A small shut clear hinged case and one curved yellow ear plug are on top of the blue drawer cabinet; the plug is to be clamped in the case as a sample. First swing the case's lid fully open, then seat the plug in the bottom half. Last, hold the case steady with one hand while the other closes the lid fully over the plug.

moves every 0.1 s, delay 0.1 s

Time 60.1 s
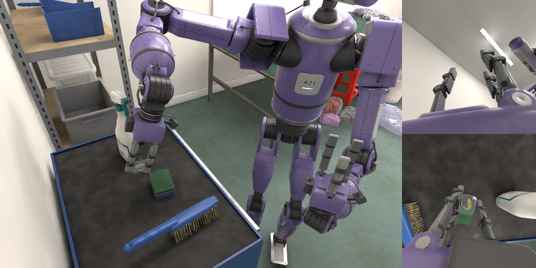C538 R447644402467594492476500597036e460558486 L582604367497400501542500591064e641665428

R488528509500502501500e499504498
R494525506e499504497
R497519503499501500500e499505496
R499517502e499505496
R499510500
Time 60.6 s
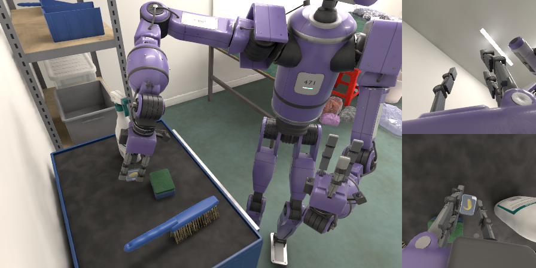C538 R442658405467594493480500598036e460561484 L582604367497400501542500591064e641665428

R500508500
R500505500
hold
hold
R501501500
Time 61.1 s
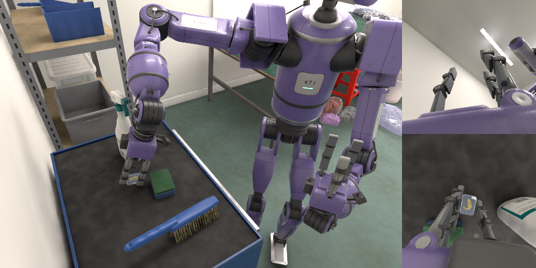C538 R442661405467594493480500598036e460562483 L582604367498400501542500591064e641665428

hold
R500502500
R500501500500500500513
hold
R500501500
hold
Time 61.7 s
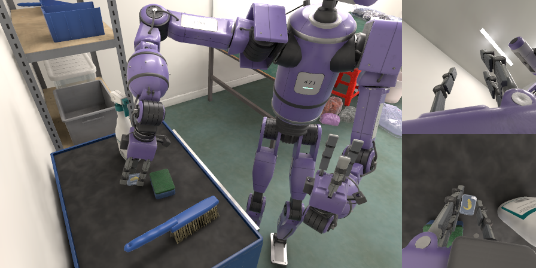C538 R442661405467594493480500598036e460562483 L582604367498400501542500591064e641665428

hold
hold
R500500500
R500498500
R500494500
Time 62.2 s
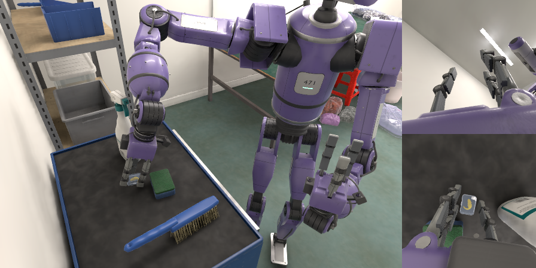C538 R442661405467594493480500598049e460562483 L582604367498400501542500591064e641665428

R500488500
R501482499
R505476497
R509472496
R513468494
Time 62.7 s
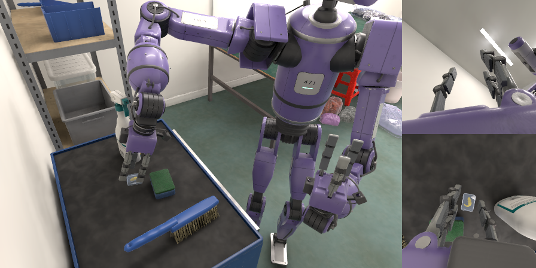C538 R443652405467594493480500598049e460558486 L582604367498400501542500591064e641665428

R517466493
R521465491
R521465491
R519469492
R516475493
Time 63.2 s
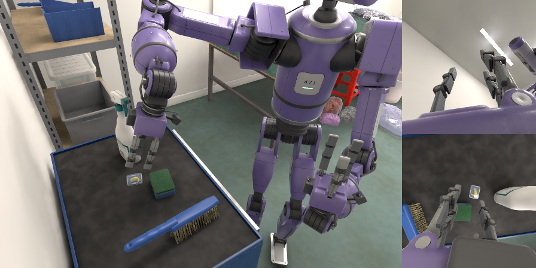C538 R453633401466594492480501598049e461555486 L582604367498400501542500591064e641665428

R511483495
R507489497
R504495498
R501499499
hold
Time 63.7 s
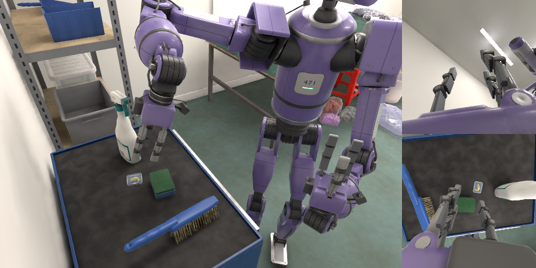C538 R458626399467594493480500598049e461554485 L582604367498400501542500591064e641665428

hold
hold
hold
hold
hold
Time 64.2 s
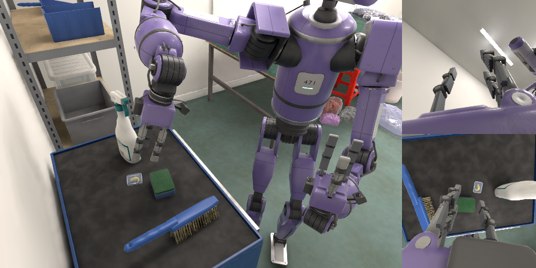C538 R458626399467594493480500598049e461554485 L582604367498400501542500591064e641665428

hold
hold
hold
hold
hold
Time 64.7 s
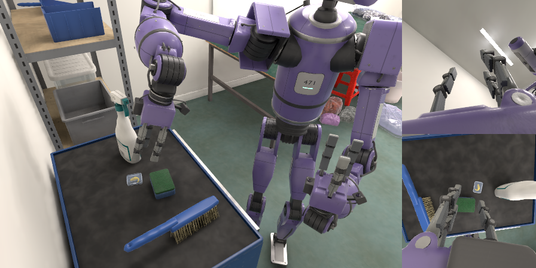C538 R458626399467594493480500598049e461554485 L582604367498400501542500591064e641665428

done
